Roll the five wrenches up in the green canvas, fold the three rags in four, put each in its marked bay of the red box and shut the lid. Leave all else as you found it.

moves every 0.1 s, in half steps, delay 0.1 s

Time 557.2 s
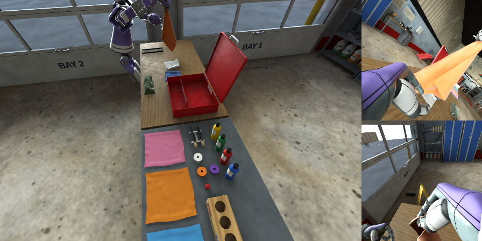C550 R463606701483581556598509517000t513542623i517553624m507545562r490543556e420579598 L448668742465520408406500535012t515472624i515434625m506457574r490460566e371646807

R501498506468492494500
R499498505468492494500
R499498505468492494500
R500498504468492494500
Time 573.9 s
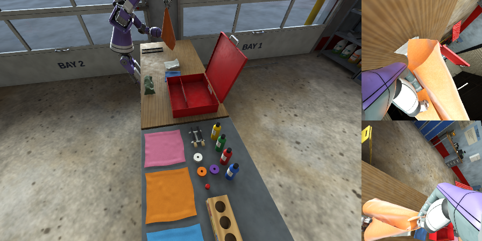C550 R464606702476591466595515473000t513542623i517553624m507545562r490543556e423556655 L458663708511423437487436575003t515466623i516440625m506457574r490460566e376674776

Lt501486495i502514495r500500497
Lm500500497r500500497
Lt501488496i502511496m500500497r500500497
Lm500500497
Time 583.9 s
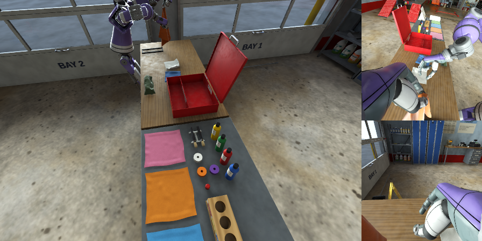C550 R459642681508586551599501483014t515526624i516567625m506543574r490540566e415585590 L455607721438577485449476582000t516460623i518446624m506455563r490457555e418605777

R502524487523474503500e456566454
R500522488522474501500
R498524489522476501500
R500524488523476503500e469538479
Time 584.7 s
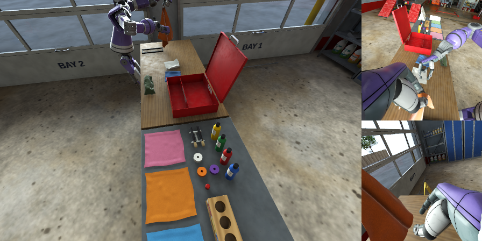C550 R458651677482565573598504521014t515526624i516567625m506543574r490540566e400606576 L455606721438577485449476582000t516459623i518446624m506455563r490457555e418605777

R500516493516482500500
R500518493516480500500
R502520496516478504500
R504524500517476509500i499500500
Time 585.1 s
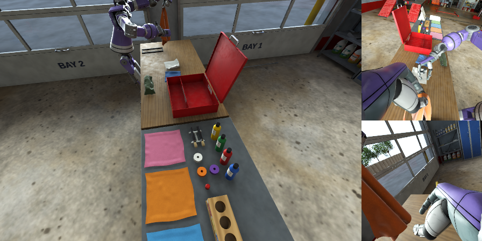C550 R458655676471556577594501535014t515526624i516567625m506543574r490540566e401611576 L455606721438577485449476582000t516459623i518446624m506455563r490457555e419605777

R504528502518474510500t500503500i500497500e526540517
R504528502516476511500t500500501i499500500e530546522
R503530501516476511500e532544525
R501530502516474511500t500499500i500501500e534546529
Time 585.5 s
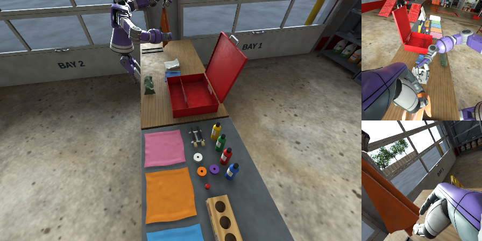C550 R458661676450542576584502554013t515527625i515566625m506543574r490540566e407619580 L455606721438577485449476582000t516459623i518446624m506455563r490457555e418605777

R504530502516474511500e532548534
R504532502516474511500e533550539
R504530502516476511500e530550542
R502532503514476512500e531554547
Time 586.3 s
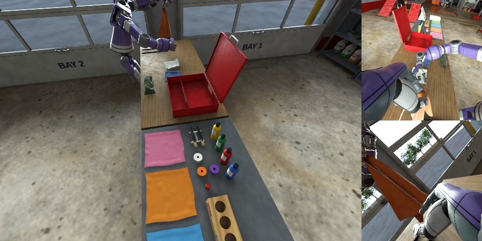C550 R458670676425520563564499577013t515527624i515567625m506543574r490540566e418637594 L455606721438577485449476582000t516459623i518446624m506455563r490457555e419605777

hold
R500500500498508501500 L500500504500488500500e490496518
R498500501498516501500e476502479 L500500507500476500500e479492536
R497500502500518500500 L498500508500474500500
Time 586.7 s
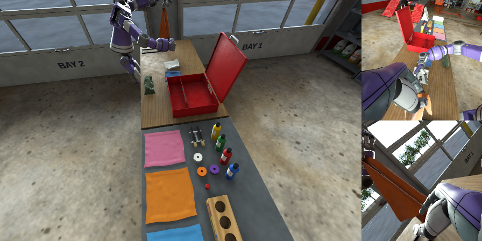C550 R458670676427520566567500574013t515527624i515567625m506543574r490540566e418637594 L455606722440577481444475579000t516459623i518446624m506455563r490457555e418605778

R496502500500518500500 L498502508500472500500
R497500499500518500500 L501500509500472500500
R497500502500518500500e471504480 L501500509500472500500
R497500502500518500500 L501500509500472500500
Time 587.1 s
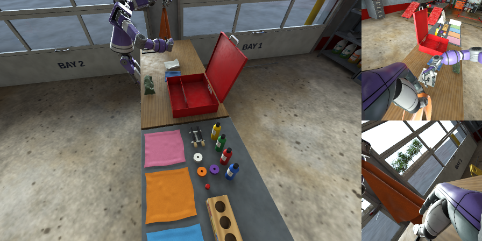C550 R458671676437520575577500564013t515527624i515567625m506543574r490540566e412637589 L455607723445577469429475565000t516459623i518446624m506455563r490457555e413605786

R497500502500518500500 L498498508500472500500
R499500503502518499500 L500498507500472500500
R497502502500518500500 L500500507498474501500
R497502502500518500500 L500502507500474500500
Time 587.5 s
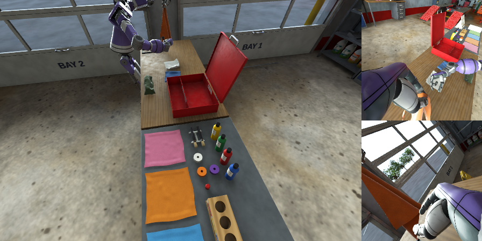C550 R457671677448520583585500553013t515527624i515567625m506543574r490540566e406638585 L455606724453577458416475549000t516459623i518446624m506455563r490457555e408606792

R497500502500518500500 L498500508500472500500
R497500502500518500500 L498500508500472500500
R497500502500518500500 L497500507500472500500
R495502503500518500500 L500500507500472500500
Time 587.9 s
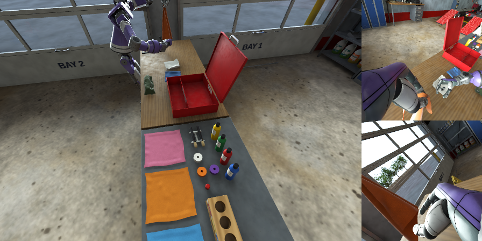C550 R457671678460520589591500541013t515527624i515567625m506543574r490540566e400639582 L455607726463577449408475530000t516459623i518446624m506455563r490457555e404607797

R497500502500518500500 L500500507500472500500
R497500502500518500500 L499500505500472500500
R495502503500518500500 L497500507500472500500
R496502505500518500500 L497500507500472500500
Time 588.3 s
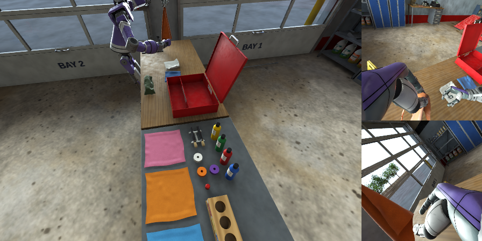C550 R457671679473521594596500527013t515527624i515567625m506543574r490540566e395640580 L455607727475577442404475509000t515459623i518446624m506455563r490457555e400606801

R498500504500518500500 L498500508500474500500
R498500504500518500500 L499500505500474500500
R495500503500518500500 L499498505502472499500
R495500503502518499500 L499498505502472499500
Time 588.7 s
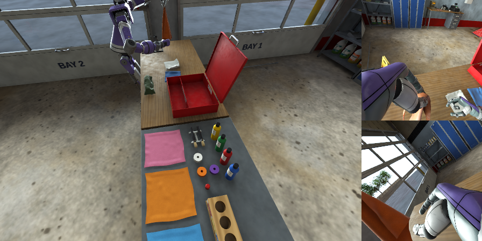C550 R457671680486521597599500514013t515527624i515567625m506543574r490540566e389643579 L455607728487577438404475489000t515459623i518446624m506455563r490457555e396605803

R495502503502518499500 L497500507500472500500
R498502504500518500500 L497502507500474500500
R498500504500516500500 L499500505500476500500
L499500503500484500500
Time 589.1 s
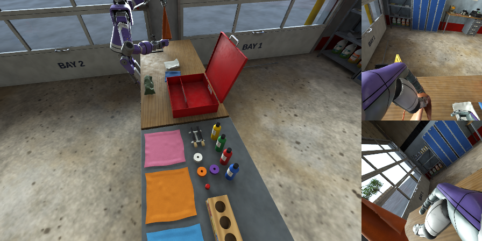C550 R456671680500521598600500500013t515527624i515567625m506543574r490540566e383648580 L455607729501577437408476469000t515459623i518446624m506455563r490457555e394604805

R498500501501504502500 L500500500
hold
R500500500500500500500
hold
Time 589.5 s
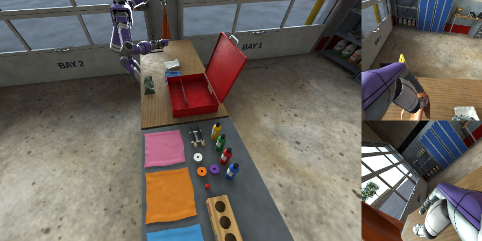C550 R456671680503520598600501497013t515527624i515567625m506543574r490540566e381649580 L455607730504577437410475464000t515459623i518446624m506455563r490457555e394603805

hold
hold
hold
hold
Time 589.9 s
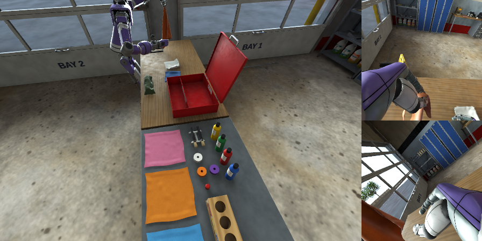C550 R456671680503521598600500497013t515527624i515567625m506543574r490540566e382649580 L455607730504577437410476464000t515459623i518446624m506455563r490457555e394603805

hold
hold
hold
hold
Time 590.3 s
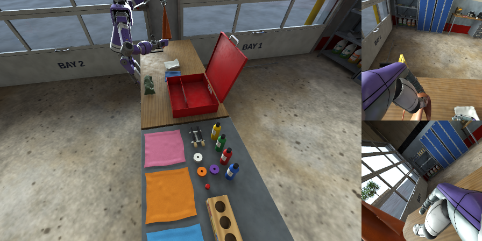C550 R456671680503521598600500497013t515527624i515567625m506543574r490540566e382649580 L455607730504577437410475465000t515459623i518446624m506455563r490457555e394603805

hold
hold
hold
hold
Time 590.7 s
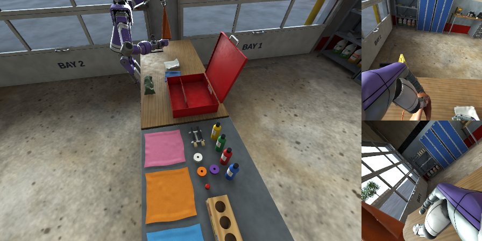C550 R456671680503521598600500497013t515527624i515567625m506543574r490540566e382649580 L455607730504577437410475465000t515459623i518446624m506455563r490457555e394603805

hold
hold
hold
hold
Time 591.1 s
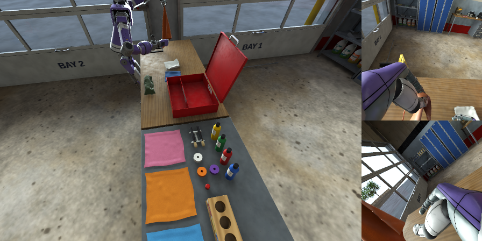C550 R456671680503521598600500497013t515527624i515567625m506543574r490540566e382649580 L455607730504577437410475465000t515459623i518446624m506455563r490457555e394603805

hold
hold
hold
hold
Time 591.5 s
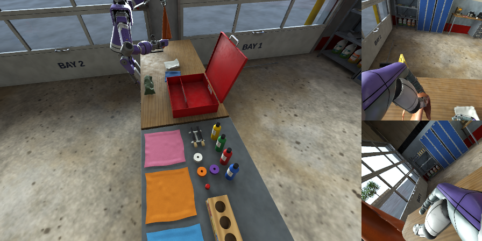C550 R456671680503521598600500497013t515527624i515567625m506543574r490540566e382649580 L455607730504577437410475465000t515459623i518446624m506455563r490457555e394603805

hold
hold
hold
hold
hold
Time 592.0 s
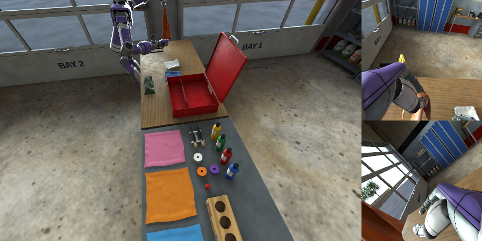C550 R456671680503521598600500497013t515527624i515567625m506543574r490540566e382649580 L455607730504577437410475465000t515459623i518446624m506455563r490457555e394603805

hold
hold
hold
hold
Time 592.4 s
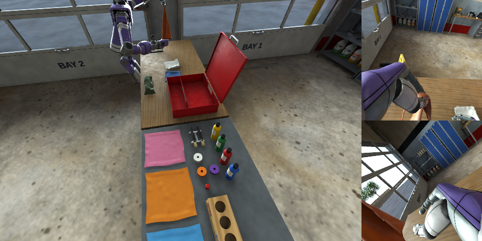C550 R456671680503521598600500497013t515527624i515567625m506543574r490540566e382649580 L455607730504577437410475465000t515459623i518446624m506455563r490457555e394603805

hold
hold
hold
hold
R497500523498510501500e509508506
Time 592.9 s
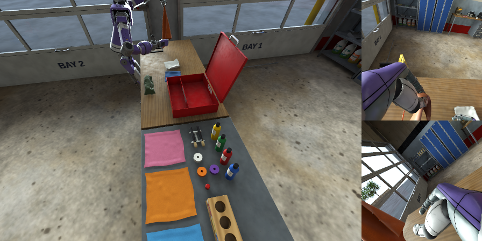C550 R456671680503521598600500497013t515527624i515567625m506543574r490540566e382649580 L455607730504577437410475465000t515459623i518446624m506455563r490457555e394603805

R496498544496518500500e521518515
R494494552496522500500e527522521
R493496551496522500500e528528527
R492496549496522500500e524540537
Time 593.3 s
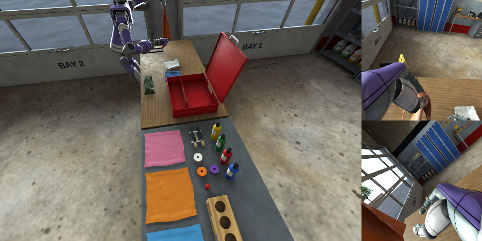C550 R456671688513523596599501486013t515527624i515567625m506543574r490540566e385652583 L455607730504577437410475464000t515459623i518446624m506455563r490457555e394603805

R493498551496522500500e518554550
R494496552496522500500e513562560
R495498550496520500500e509558565
R498502539497512499500
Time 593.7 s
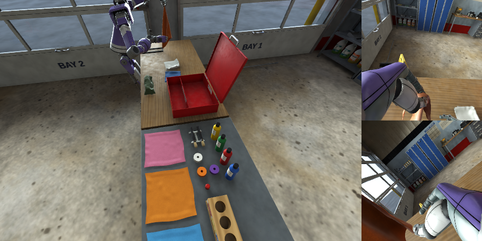C550 R455670699530526592595500469013t515527624i515567625m506543574r490540566e389663594 L455607729504577437410476464000t515459623i518446624m506455563r490457555e394603805

R505504527
R509508523
R511506522
R509506523
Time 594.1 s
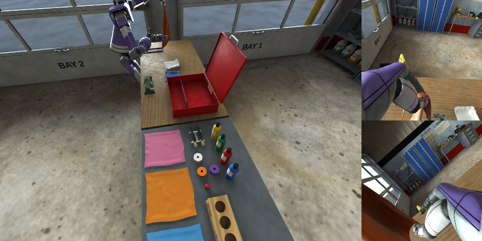C550 R456671706535527590593499464013t515527624i515567625m506543574r490540566e391670603 L455607729504577437410476464000t515459623i518446624m506455563r490457555e394603805

R509508523
R509508523
R508506521
R506502513
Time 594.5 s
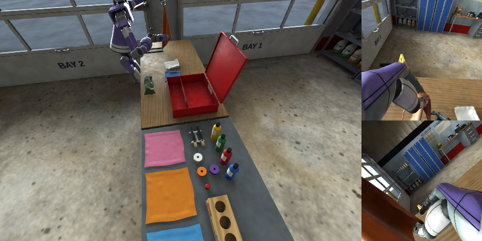C550 R458673711535527590593499464013t515527624i515567625m506543574r490540566e393673608 L455607730504577437410476464000t515459623i518446624m506455563r490457555e394603805

hold
hold
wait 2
Rt500502500i499498500
R499500498501502502500t500504499i500496499
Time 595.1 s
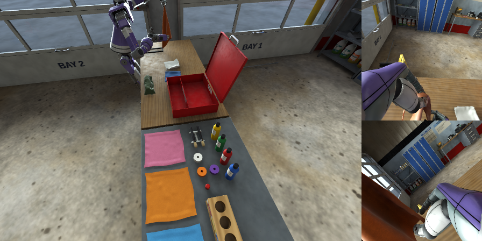C550 R459673713535527590593499464013t515527624i515567625m506543574r490540566e394673610 L455607730504577437410476465000t515459623i518446624m506455563r490457555e394603805

Rt500502500i500498500
Rt500504500i500496500
hold
Rt500503500i500495500
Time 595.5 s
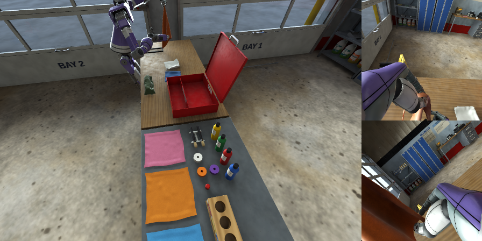C550 R458673713535526590593500464008t515531624i515563625m506543574r490540566e393674610 L455607730504577437410475465000t515459623i518446624m506455563r490457555e394603805

R499500498t500503500i501495500
Rt500503500i501495500
Rt500504500i501495500
Rt500504500i500495500
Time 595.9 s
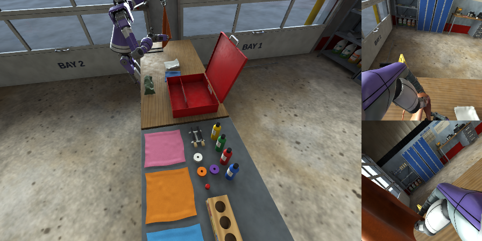C550 R458673712535527590593500464002t515534624i516558626m506543574r490540566e393674609 L455607730504577437410475465000t515459623i518446624m506455563r490457555e394603805

Rt500504500i500495500
Rt500504500i501495499
Rt500504500i501495499
Rt500505500i501495499
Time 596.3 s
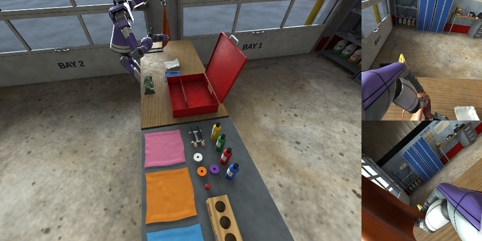C550 R458673712535527590593500464000t515538625i517553626m506543574r490540566e393674609 L455607730504577437410475464000t515459623i518446624m506455563r490457555e394603805

Rt500506500
Rt500507499i501494498
Ri500495499
Rt501512495i502487495m500500499r500500498
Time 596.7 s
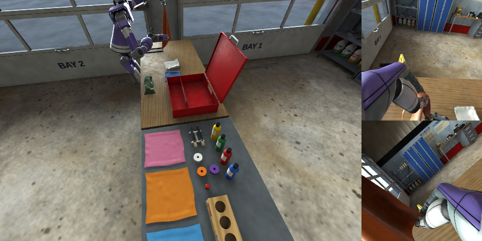C550 R458673712535527590593500464000t515540626i517554626m506543574r490540566e393674609 L455607730504577437410475465000t515459623i518446624m506455563r490457555e394603805

Rt502519492i504480492m501500497r500500497
Rt502524490i504477490r500500497
Rt502526490i504478490m500500497r500500497
Rm500500497r500500497
